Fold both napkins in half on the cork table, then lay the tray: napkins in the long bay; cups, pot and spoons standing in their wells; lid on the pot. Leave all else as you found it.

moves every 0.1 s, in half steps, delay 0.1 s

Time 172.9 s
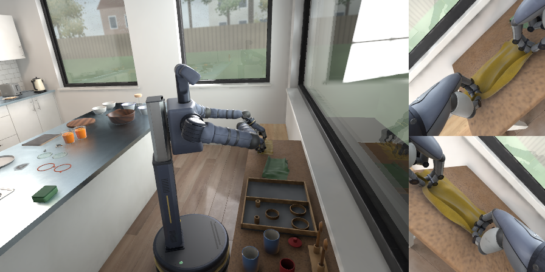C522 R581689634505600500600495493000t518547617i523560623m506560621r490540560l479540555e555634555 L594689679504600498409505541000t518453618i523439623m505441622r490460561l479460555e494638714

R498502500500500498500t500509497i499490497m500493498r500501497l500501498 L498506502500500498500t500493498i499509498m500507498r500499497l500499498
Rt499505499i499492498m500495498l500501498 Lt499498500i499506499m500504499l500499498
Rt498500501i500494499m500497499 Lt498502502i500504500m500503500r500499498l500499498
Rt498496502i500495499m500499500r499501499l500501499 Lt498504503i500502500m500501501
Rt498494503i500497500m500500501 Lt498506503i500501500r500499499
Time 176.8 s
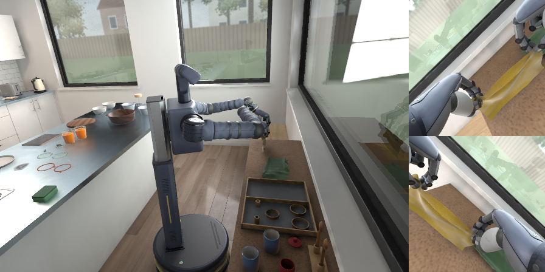C522 R587658630514599499598486487000t516543622i523556624m506557624r490543556l478541551e560615553 L601659675512599493412514545000t516458623i523444625m506445624r490457556l478459551e501630714

R440438484498520500500e495414517 L472438476500520500500e505478505
R455454487498516500500e491428518 L478454479500516500500
R477476494498510502500e493458509 L490474490
R491494497
hold
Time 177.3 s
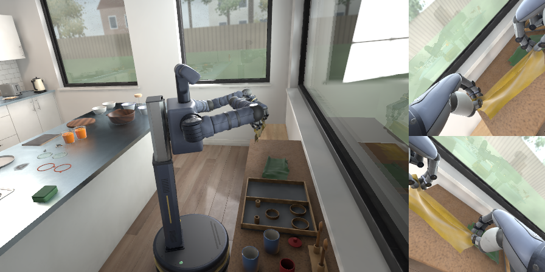C522 R575644626514599496595486473000t516543622i523556624m506557624r490543556l478541551e559595556 L595644670511599492420514558000t516458623i523444625m506445624r490457556l478459551e502625715

hold
L500500500500502500500
hold
L500498500500500500500
B500500499
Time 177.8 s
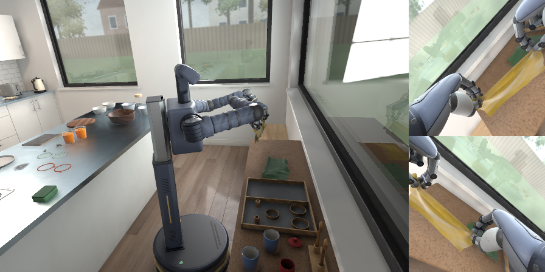C522 R574644626513599496595486473000t516543622i523556624m506557624r490543556l478541551e559595556 L596644669511599492420514559000t516458623i523444625m506445624r490457556l478459551e502625715

B500500493
B500500482
L500500498 B500500469
R501500496 L501500496 B500500457
L503500493 B500500447
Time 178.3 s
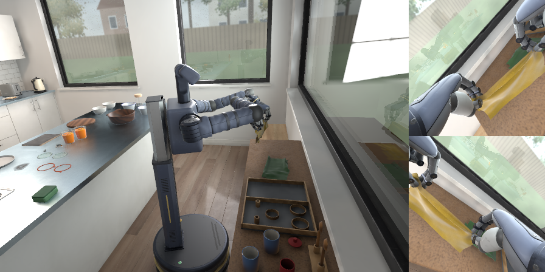C522 R576644620513599495594486468000t516543622i523556624m506557624r490543556l478541551e557595551 L599644663511599491423514562000t516458623i523444625m506445624r490457556l478459551e508625712

B500500439
R499500496 B500500432
B500500427
B500500424
B500500424
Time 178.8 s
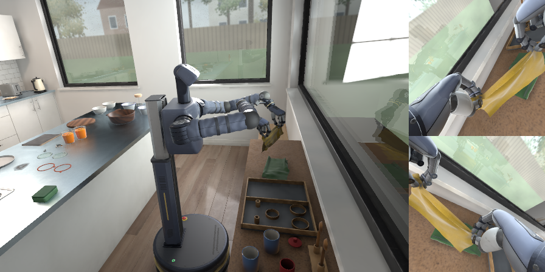C522 R581644590511599492584486447000t516543622i523556624m506557624r490543556l478541551e546595527 L614644626508599489440514579000t516458623i523444625m506445624r490457556l478459551e537625696

Lt500493498 B500500426
B500500430
B500500436
B500500444
B500500454
